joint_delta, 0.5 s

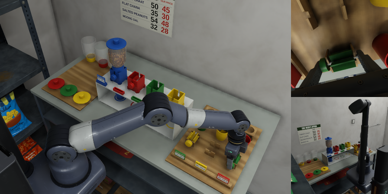R joints 47 73 31 -7 70 -136, 512 -515 39, 0 -16 -99, 100 2 -1, 81. Torso joints 541. Base. Camera -264 -594 1053, 59 42 -69, 58 -81 1

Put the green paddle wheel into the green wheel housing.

R494439536500525503495 B500500500
